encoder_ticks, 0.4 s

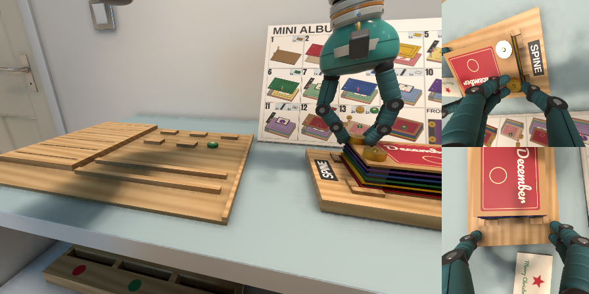R joints 90 58 -69 81 107 -75 24, 554 -149 896, -7 37 -93, 97 25 3, 114, tips 0 -66 146, 12 65 147, -12 65 147. L joints 100 40 -68 81 94 -83 -31, 542 15 932, 0 -21 -98, 5 98 -21, 16, tips 0 17 148, 12 -17 150, -12 -15 149. Torso joints 441. Base. Head 30 21. Camera 185 47 1019, 81 47 -36, 50 -87 0
3077,2710,1267,2973,3267,1190,2327,114,0,-66,146,12,65,147,-12,65,147,3189,2502,1273,2967,3116,1105,1696,16,0,17,148,12,-17,150,-12,-15,149,441,0,0,2048,2389,2286

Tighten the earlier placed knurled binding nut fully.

3071,2714,1266,2983,3259,1202,2329,112,0,-63,146,12,65,147,-12,65,147,3188,2506,1277,2971,3120,1105,1695,27,0,23,145,12,-23,146,-12,-22,146,441,0,0,2048,2390,2286
